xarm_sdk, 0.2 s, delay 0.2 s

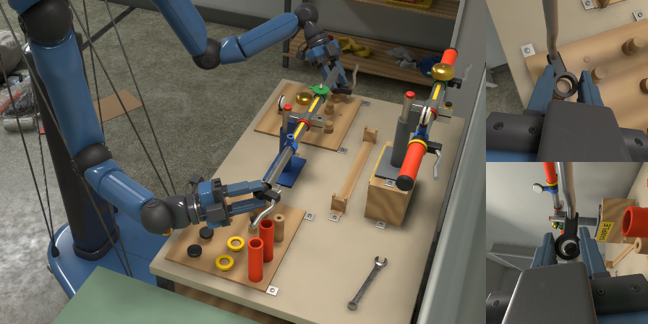R 634 -297 172, 85 50 18, 25 -7 -97, 32. L 618 353 64, 61 -36 -70, -50 -87 1, 33. Base. Camera 1016 -1218 1088, -32 70 -64, 91 40 -1
right.set_servo_cartesian([633.8, -297.5, 171.9, -79.4, -10.7, -61.4])
right.set_gripper_position(291)
left.set_servo_cartesian([617.8, 352.7, 64.1, 179.3, -45.4, -29.4])
left.set_gripper_position(298)
base.move(0.0, 0.0, 0.0)

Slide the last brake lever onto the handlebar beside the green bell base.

right.set_servo_cartesian([633.5, -297.7, 172.2, -79.4, -10.7, -61.4])
right.set_gripper_position(0)
left.set_servo_cartesian([621.6, 334.1, 101.7, 153.9, -58.7, -5.6])
left.set_gripper_position(12)
base.move(0.0, -0.1, 0.0)
